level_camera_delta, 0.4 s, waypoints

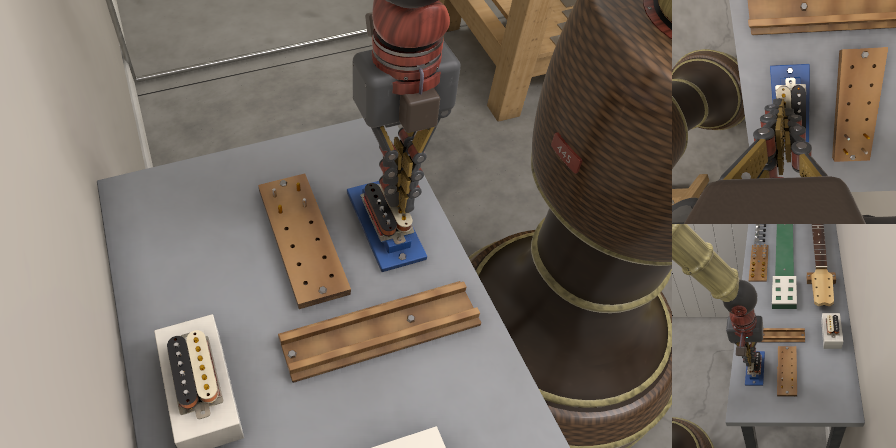R 68 583 482, 2 100 -7, -95 0 -31, 0. Camera 644, 0 80 60, 100 0 0

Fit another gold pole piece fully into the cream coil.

R497493500501500500515
